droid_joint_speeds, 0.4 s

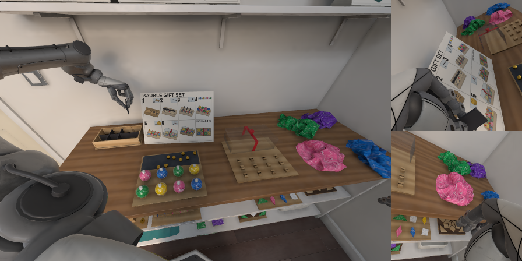R joints 51 108 -59 125 -106 45 -134, 477 -400 959, 0 0 -100, 100 0 0, 104, tips 9 -10 133, 25 112 135, 6 113 135, -11 113 131. L joints 62 113 -67 92 143 -60 -48, 485 612 1057, 0 -11 -99, -82 57 -6, 0, tips 17 -43 134, 26 -56 135, 6 -57 135, -11 -46 60. Torso joints 668. Base. Head 27 40. Camera 128 39 1377, 68 35 -64, 46 -89 0

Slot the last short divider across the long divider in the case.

[0.00, 0.00, 0.00, 0.00, 0.00, -0.01, 0.00, 0.00, 0.000, 0.000, 0.000, 0.000, 0.000, 0.000, 0.000, 0.000, 0.000, 0.000, 0.000, 0.000, -0.21, -0.32, -0.15, -0.76, 0.33, -0.46, -1.04, 1.00, 0.000, 0.000, 0.000, 0.000, 0.000, 0.000, 0.000, 0.000, 0.000, 0.000, 0.000, 0.000, 0.000, 0.000, 0.000, 0.000, 0.00, 0.00]
